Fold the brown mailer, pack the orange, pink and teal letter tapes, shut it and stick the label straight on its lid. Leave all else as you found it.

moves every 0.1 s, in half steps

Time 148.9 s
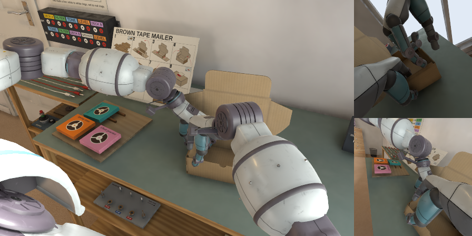C537 R507654411473596502483493598027t522525653i522591655m509554593e553626276 L509673436500600500406500535011t521457651i530426654m505425654e377597470

L496498501
L496496499t503479493i499519493
hold
hold
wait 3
L498498500
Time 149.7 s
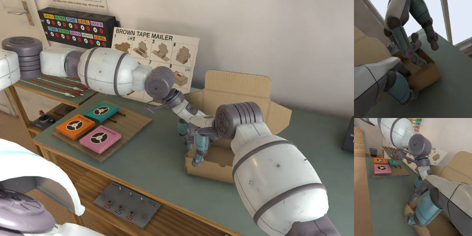C537 R507654411473596502483493598027t522525653i522591655m509554593e553626276 L509672436500600500406500535009t522457651i530427654m506426654e376597470

L496498499
L498498500
hold
hold
R498506502
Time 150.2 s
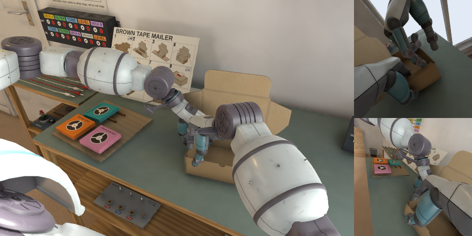C537 R507654411473596502483493598027t522525653i522591655m509554593e553626276 L508672436500600500406500535009t522457651i530427654m506427654e376596470

R493510503
R493514503500502500500 L500502500
R498516502i500501500 L500504500t503478492i500519492m500511496
R500520500 L500504498
R500526498i500502500 L500504498
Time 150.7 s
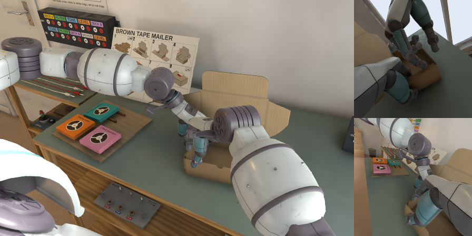C537 R506656412473596504484491598026t522525653i522590654m509554593e553627276 L508673436500600500406500534004t521454651i531431653m506429654e376597470

R500532498 L500504498
R500538498 L500504498
Ri499501501 Lt504479493i498517493m501510495
R499536496
hold
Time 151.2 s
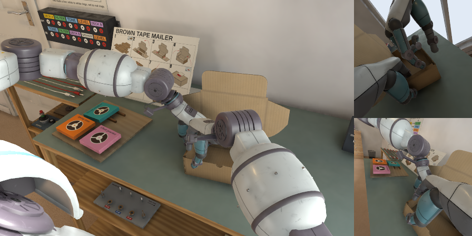C537 R506657412472596507484488598027t522525653i523591654m509554593e552627274 L508674436500600500406500534003t520454651i529431653m506429654e376598470

Ri498501501
hold
Ri498500501
hold
hold
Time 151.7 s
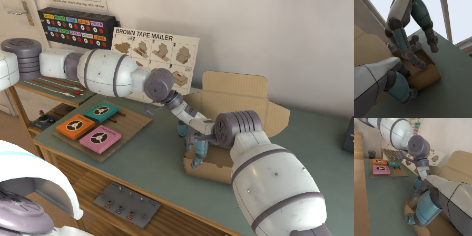C537 R506657412472596508484488598027t522525653i522591654m509554593e552627274 L508674436500600500406500534003t520454651i528431653m507429654e376598470

L502504498
L502508498
L502510498
L502512498
Le502496500
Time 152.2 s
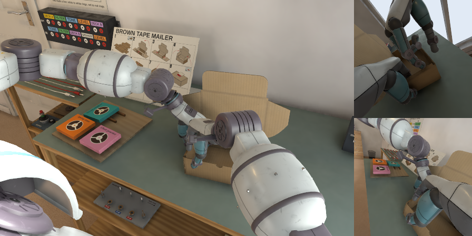C537 R506657412472596508484488598027t522525653i522591654m509554593e552627274 L508674436500600500406500534003t520454651i528431653m507430654e376598470

Ri499501502
hold
hold
hold
Ri498501500 L502512498
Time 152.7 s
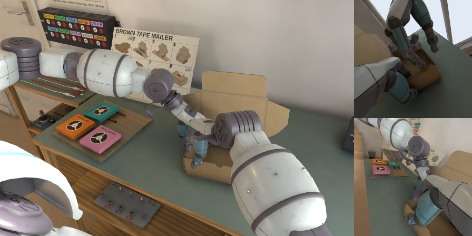C537 R506657412472596508484488598027t522525653i522590656m509554593e552627274 L508674436500600500406500534003t520454651i528431653m507430654e376597470

Lt506478492i501517493m500510496
L502516498
L502518498
Ri499501500 L500520498
L500522498
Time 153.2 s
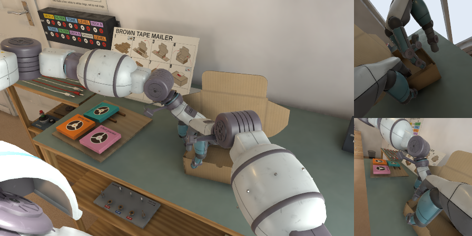C537 R506657412472596508484488598027t522525653i522591655m509554593e552627274 L508674436500600501406500534003t521454651i530431653m506430654e376597470

L500524498
Ri499501500
hold
L500520498
hold
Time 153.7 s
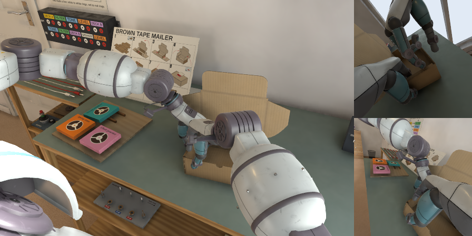C537 R506657412473596507484488598027t522525653i522591654m509554593e552628274 L508674436501600501406500534003t521455651i530431653m506430654e376598470

hold
hold
R503496496
R508460491491500496500e515472509
R522438478499500494500i499499500
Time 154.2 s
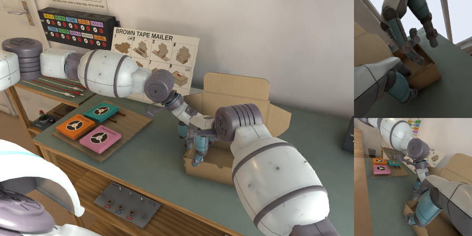C537 R508652410474596505484491598028t522525653i522592655m509554593e554625274 L509674436500600500406500535003t521455651i531432653m506430654e376597470

R540440457508502489500i500498500 Lt503476490i499515493m500508496
R556456437513506486500
R565466431513514484500 L498520500
R563468434509528483500 L489518504500506502500
R555468441507538485500 L480518511500512502500
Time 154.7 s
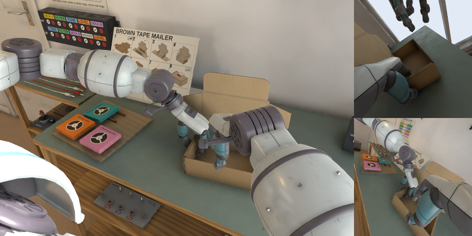C537 R523640394490598517498482598027t522525653i522591655m509554593e554603250 L508675436500600501407500537003t521454651i531431653m506430654e375598470

R545468451504540487500 L473518515500514502500
R535474464502538486500 L470518517498516502500t504477492i498516494
R527482476502528490500 L472518517498516502500
R519490487501518494500 L474518518500514502500e484506501
R511498494499510496500 L475518516502514502500t504478492i500518493
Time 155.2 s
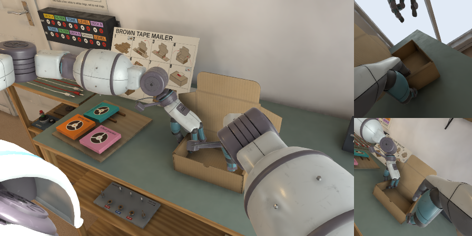C537 R531634386504598521522479595027t522525653i522591655m509554593e550585238 L502674440501600500413501550003t521453651i529430654m506429654e370599470

R507502497 L477520514500512502500
L482520511499510504500
hold
L493520503
hold
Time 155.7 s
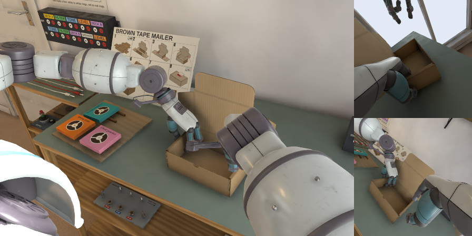C537 R532634386505598520522479595027t522525653i522591655m509554593e550584238 L499674441500600500416500555003t521454651i530431654m506429654e369600470

hold
R500500502
hold
hold
R501502504
hold
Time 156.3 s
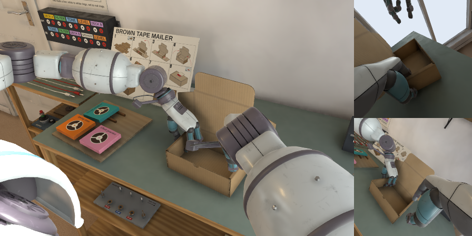C537 R532634386505598520522479595027t522525653i522591655m509554593e550585238 L499674441500600500416500555003t521454651i530431654m506429654e369600470

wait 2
Lt502489497i499509497m500505498
L493518503t500501500i500501500m500501500
Li500499500m500499500
hold
Lt500500499i500499500m500499500
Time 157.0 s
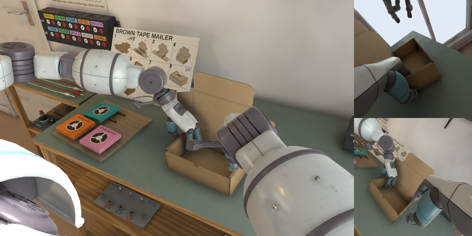C537 R532634386505598520522479595027t522525653i522591655m509554593e550585238 L499675441500600500416500555007t520456652i530429654m506427654e368600470

Li500499500m500499500
Lt500505500i500494500m500494500
Lt501511501i500487500m500490500
Lt501514502i500481500m500489500
Lt501514502i499477501m500486501
